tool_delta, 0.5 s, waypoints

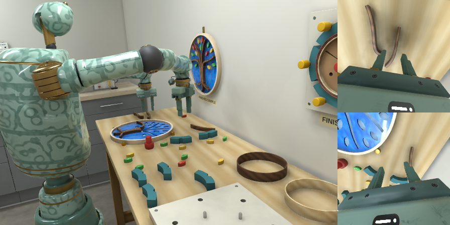R 48 314 1155, 0 100 -1, 65 1 76, 55. L -149 367 1476, 0 100 0, 97 -1 23, 42. Base. Camera 416, -2 26 97, 100 8 0

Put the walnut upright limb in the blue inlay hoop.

R500500500500500500501 L499503522500500500482 B500500500
